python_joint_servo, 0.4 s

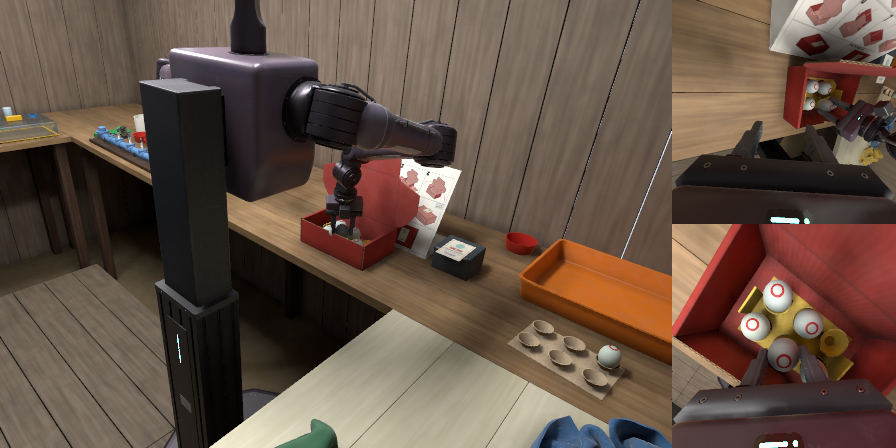R joints 74 16 -103 93 -64 -23 121, 428 24 70, 14 12 -98, 67 -74 0, 44. L joints 76 73 -86 102 -67 21 121, 447 271 199, 0 -50 -87, 1 -87 50, 60. Torso joints 818. Base. Camera -549 -747 698, 70 57 -44, 65 -75 6
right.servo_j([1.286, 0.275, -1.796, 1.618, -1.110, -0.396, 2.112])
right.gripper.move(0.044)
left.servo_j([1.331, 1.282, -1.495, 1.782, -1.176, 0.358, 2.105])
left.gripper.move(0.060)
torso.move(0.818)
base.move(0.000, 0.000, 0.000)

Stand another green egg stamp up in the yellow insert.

right.servo_j([1.245, 0.267, -1.820, 1.569, -1.053, -0.415, 2.058])
right.gripper.move(0.039)
left.servo_j([1.330, 1.282, -1.495, 1.780, -1.176, 0.360, 2.102])
